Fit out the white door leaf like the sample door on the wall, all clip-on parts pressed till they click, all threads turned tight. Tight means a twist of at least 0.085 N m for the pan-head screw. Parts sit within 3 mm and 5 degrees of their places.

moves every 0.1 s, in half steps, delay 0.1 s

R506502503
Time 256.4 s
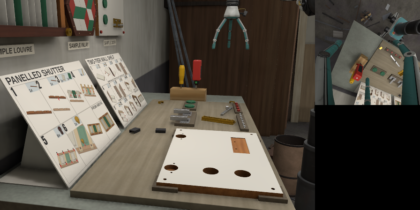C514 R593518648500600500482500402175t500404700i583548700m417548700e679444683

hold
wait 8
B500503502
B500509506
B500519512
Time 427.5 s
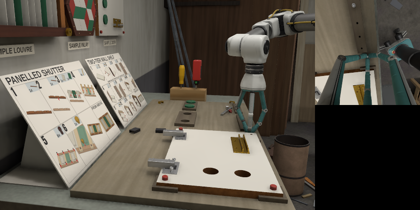C514 R579584501500600500567500426004t500492699i508505699m492505699e628490572

R501496496502498500500
R497496495502486500500
R491496495500470500500
R485498494500458500500
R481498493500454500500
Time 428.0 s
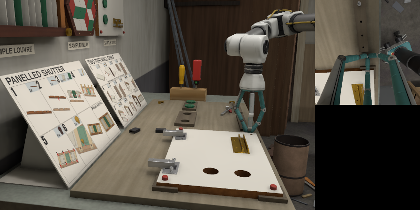C514 R579584501500600500572500431004t500492699i508505699m492505699e627490572

R479498493500454500500
R478498495500450500500
R486498498500432500500
R494498499500412502500
R500496498500396502500
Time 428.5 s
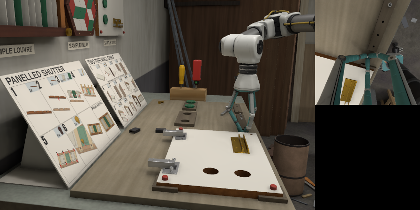C514 R574584500501600500595499469004t500492699i508505699m492505699e623491571

R500496498500390502500
R502498498500388500500
R502498498500388500500
R502498498500388500500
R502498498500388500500
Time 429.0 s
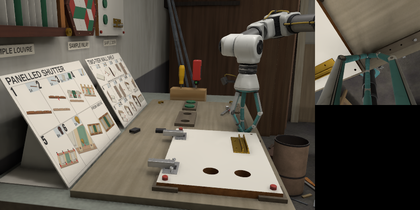C514 R574584500500600500588500548004t500492699i508505699m492505699e623491571

R502498498500388500500
R502498498500394500500
R502496498500426500500
R502498498500460500500
hold
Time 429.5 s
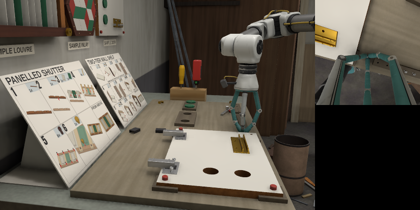C514 R574584500500600500537500593004t500492699i508505699m492505699e623491571

R502498498
hold
R502498498
R502506498
R502512498
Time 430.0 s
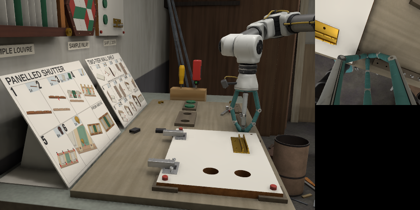C514 R574584500500600500532500595004t500492699i508505699m492505699e623491570

R504512499
hold
R504512501
hold
R504508501
R504502501
R502498500
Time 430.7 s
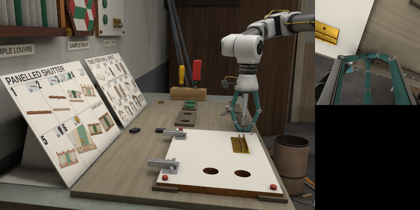C514 R574584500500600500532500595004t500493699i508505699m492505699e623491571

R504492501500500500500
R504486501496500501500
R504480501491500505500e539490513
R507476507477500507500i499499500m503499500e580482523
R512476516464500511500
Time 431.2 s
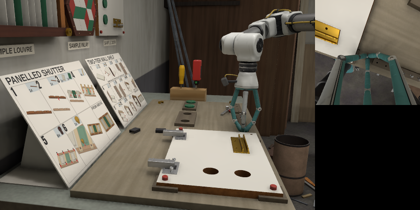C514 R574583500499600497531503595004t500492699i507505699m492505699e626490571

R515476526449500515500m502499499
R518482531443500518500
R513486536440502522500
R513492538440502522500e642506495
R513498540438502522500e628536491
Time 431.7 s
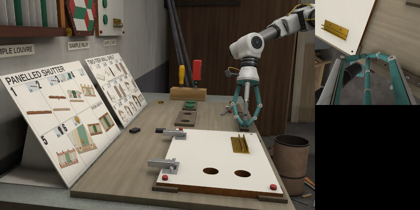C514 R576578504488591460529542586004t500492699i508505699m493505699e654483575

R513504538438502522500e607568486
R512508534440502524500
R510510528442500522500
R511510522447500521500
R508510517453500518500
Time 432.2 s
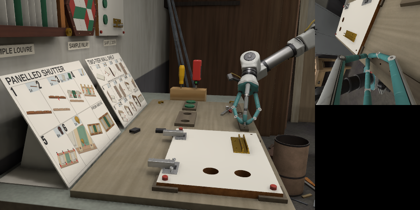C514 R577578510475562426520578559004t500492699i508505699m493505699e677495572

R506512513462500515500
R505510509468500512500
hold
R502502500m501498500
hold
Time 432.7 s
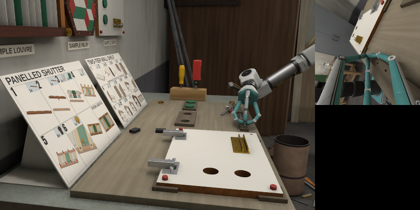C514 R578579512470539413513592537004t500492699i508505699m493505699e681510569

R501500496500500500500
hold
R500498498
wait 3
R498498498500498500500
hold
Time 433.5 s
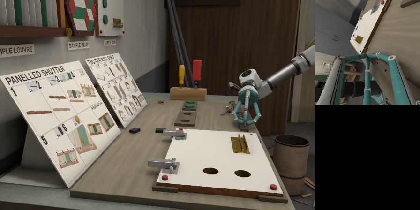C514 R578579511470539413513592537004t500492699i508505699m492505700e681510569

hold
hold
hold
R500502500
R497506504
hold
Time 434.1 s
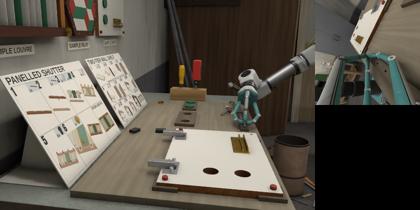C514 R578579511471539413512592537004t500492699i508505699m492505700e680511570

hold
hold
hold
R501500496
R501500494
R501502494
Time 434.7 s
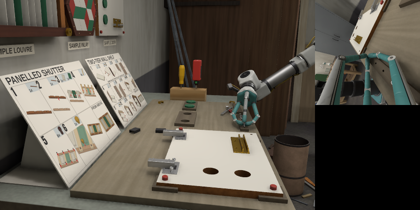C514 R578580512471539413512592537004t500492699i508505699m492505700e680511570

R501502492
hold
R501500492
R501500494
hold
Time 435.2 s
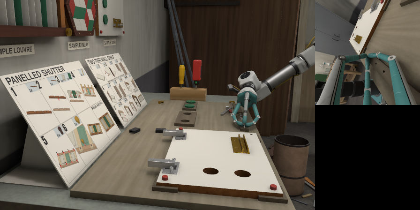C514 R578581511471539413512592537004t500492699i508505699m492505700e680511570

R501500496
hold
R500500498
R500500498
R502502498
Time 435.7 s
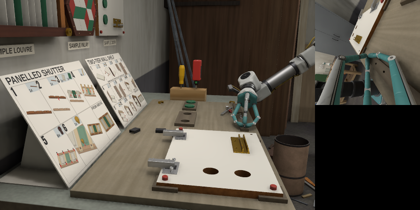C514 R578581511471539413512592537004t500492700i508505699m492505700e680511570

hold
R500502498
hold
hold
hold
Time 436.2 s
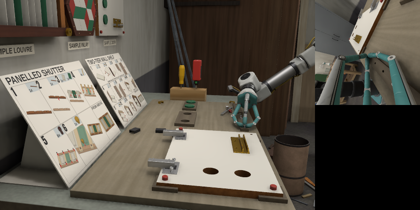C514 R578582511471539413512592537004t500492700i508503699m492504699e679512570

R501496496t500501500i499500500m501500500
Rt500501500i500501500m500501500
Rt500499500i501501500m499501500
R500496498t500498500i502501500m498501500
R500494498t500497500i502501500m498501500
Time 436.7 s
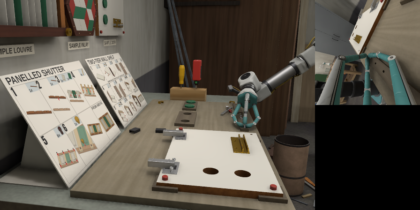C514 R578581511471539413512592537006t500491700i508504699m491505700e680512570

Rt500496500i503502500m497501500
Rt500496500i503502500m497502500
hold
R500492498
R500484498
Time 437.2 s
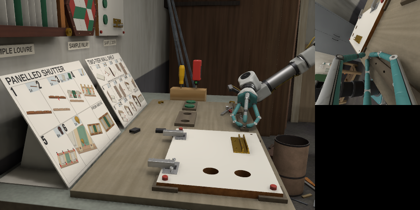C514 R578581511471539413512592537015t500486700i512507699m488507700e680511570

R502466498
R502450498
R500430498
R501422496
R500422498e514482498
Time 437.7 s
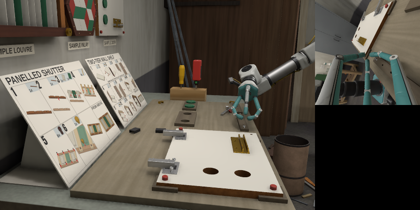C514 R578572511471539413512592537016t500485700i512507700m487507700e682508570

R500434498
R500456498
hold
hold
hold
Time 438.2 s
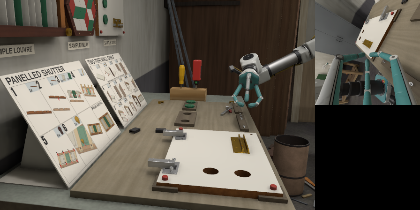C514 R578562511471539413512592537016t500485700i512507700m487507700e685504569

hold
R501496496
R504494488503496496500
R509492477507490491500e481492507
R515490464516482484500e464486513
R521490452526474475500e451476518
R527492447535470468500e435468521
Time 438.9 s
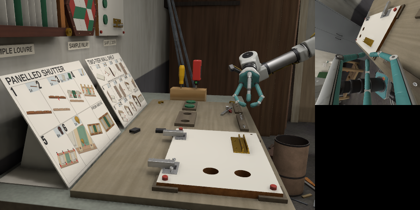C514 R579561509475542413514591540016t500485700i512507700m487507700e683503570

R533496450545468466500e420464523
R534504460557472465500
R530510474567476467500e405464517
R518514488574484474500e401468513
R502514502579494483500e402476509
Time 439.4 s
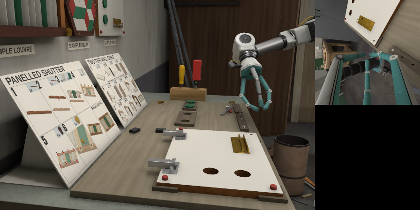C514 R588563500508573432522565573016t500485700i512507700m487507700e667494574

R484508514577502494500e405476503
R471502518572508504500e411478500
R459496519565512513500e418484497
R455492516554514517500e430486494
R458488512542514520500
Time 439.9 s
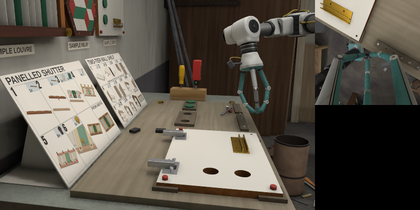C514 R586567505513596475525521595016t500485700i512507700m487507700e646490575

R467488508528512518500
R479490503516508512500
hold
hold
hold
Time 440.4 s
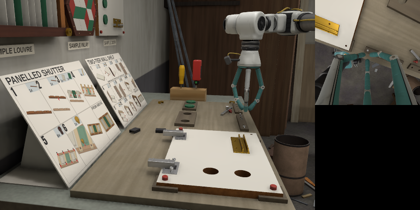C514 R577565509500600500532500595016t500485700i512507700m487507700e638489574

hold
hold
hold
R504498499
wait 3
R506514499500498500500t500503499i498499499m502499499
R508530499t500507498i493496498m507496498
R510546499500496500500t500502500i499500500m501499500
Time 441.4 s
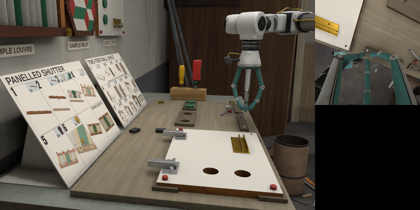C514 R577566510500600500532500595015t500486700i512507699m488507699e638489574

R510550499500496500500t500503499i496498499m504498499
R510544499500496500500t500497501i503502501m498502501
R508534499500496500500i502501501
R506520499
hold
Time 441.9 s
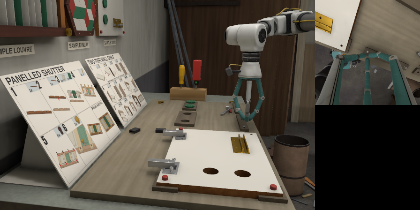C514 R579576510501600500529500596010t500488699i510506699m491506699e638489574

Rm499500500
hold
hold
R500500498
R498502498
R495506495
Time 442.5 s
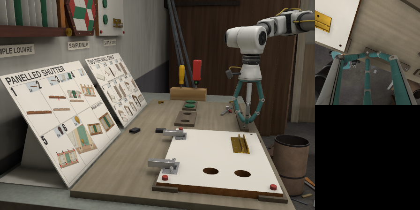C514 R579577510500600500528500596012t500488700i511506699m489506699e638488574

R495508495
R493508495
R492508497
R496510497
R500512498
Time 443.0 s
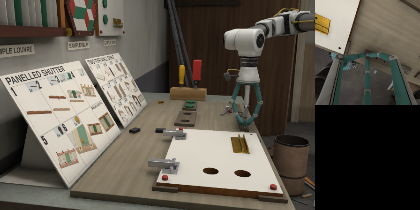C514 R577579509501600500529500596012t500488700i511506699m489506699e636489574

R503512496
R502510498
hold
hold
R502498498
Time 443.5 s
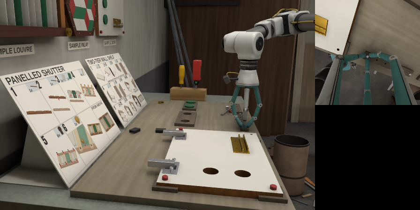C514 R577582509500600500528500596012t500488700i510506699m489506699e635489574

hold
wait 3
Ri501501501
Rt500504500i497499500m503499500
Rt500505500i496498500m504498500
Rt500505500m504498500
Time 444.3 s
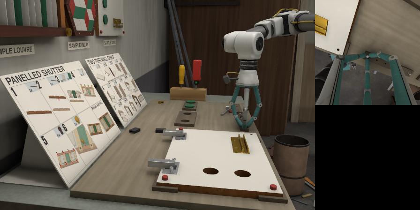C514 R577582509500600500528500596009t500489700i509506699m491506699e635489574

Rt500502499i500499500m500499500
Rt500505498i496497498m504498498
hold
Ri495498498m505497498
hold
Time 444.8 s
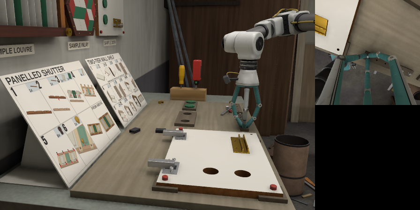C514 R577582509500600500528500596005t500491699i508505699m492505699e635489574

hold
R502490498m504498499
R502480498
R502468498
R499458496
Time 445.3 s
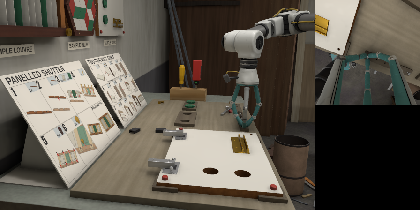C514 R577580509500600500529500596005t500491699i508505699m492505699e635489574

R482446485500498500500
R459438472500496500500
R432446454
R411462441500496500500
R398478434500494500500
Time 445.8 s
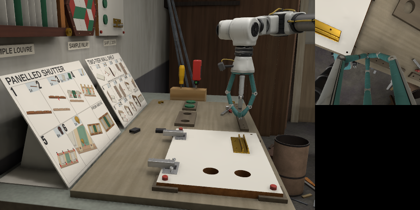C514 R569570505500600500527500596005t500492699i508505699m492505699e629490572

R394490431
R392494431502494502500t500503499m505497498
R392498431e395512441
R392496431500496502500e402510436
R392498433500496502500e408506433
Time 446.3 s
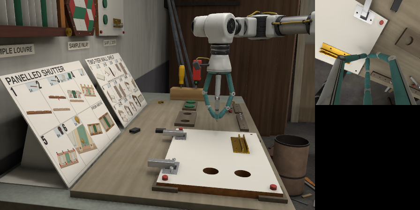C514 R546568490501600500523500597005t500491699i508505699m492505699e603494561

R394500433500494502500
R396504433
R407512439500496502500
R422522449500496502500
R448530467
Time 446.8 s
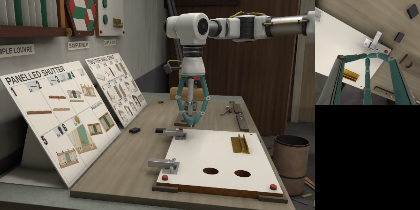C514 R523570476501600500520500598005t500491699i508505699m492505699e583495544

R472530480
R491520493
R499510496
hold
hold
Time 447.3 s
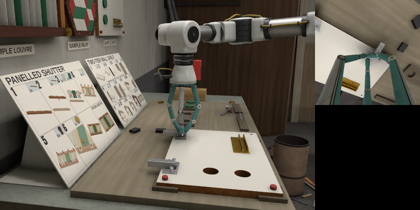C514 R517575473500600500519500598005t500491699i508505699m492505699e578498538

hold
R482496502
R459498504
R441500504
R441502506
R459504504
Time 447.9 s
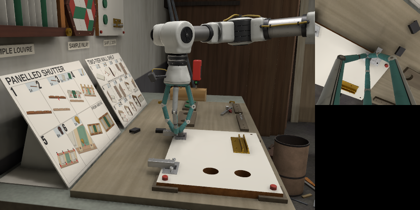C514 R511575474501600500519500598005t500491699i508505699m492505699e576498535

R481508504
R497510504
R503508505
R505504505
R503500505
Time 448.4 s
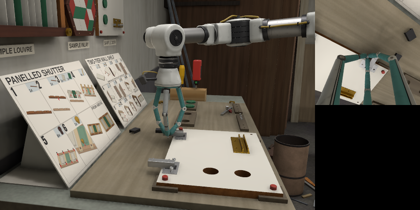C514 R506577475500600500519500598005t500491699i508505699m492505699e574499533

R503498506
R503496505
R504496503
hold
hold
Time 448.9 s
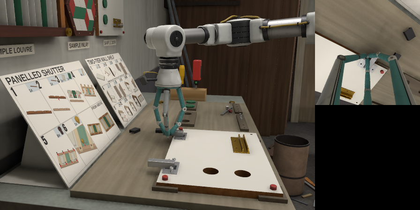C514 R506578476500600500519500598005t500491699i508505699m492505699e575499534

R503492496
R503488494
R505482491
R511480491
R527484492
R542490492
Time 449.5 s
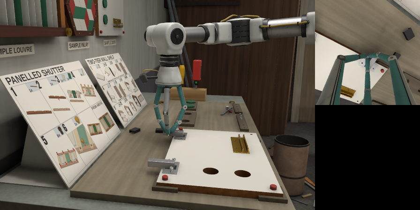C514 R506576475500600500519500598005t500491699i508505699m492505699e574499534

R554494491
R553498493
R543498494
R529498496e510494514
R515498496
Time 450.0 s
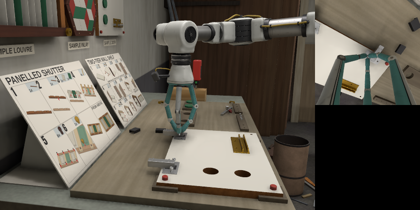C514 R516575474500600500519500598005t500491699i508505699m492505699e578498538

hold
hold
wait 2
R502498498
R499500496
R495504493
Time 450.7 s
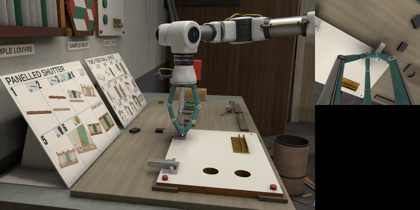C514 R517575474500600500519500598005t500491699i508505699m492505699e578497539

R497506494
R501508496
R502506498
R502504498
R502504498
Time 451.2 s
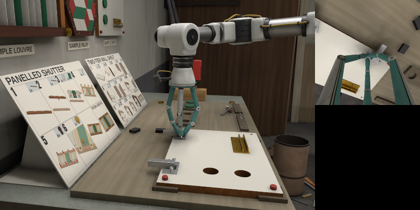C514 R517576473500600500519500598005t500491699i508505699m492505699e578498538

hold
R502502500
R502502500
R502504500
hold
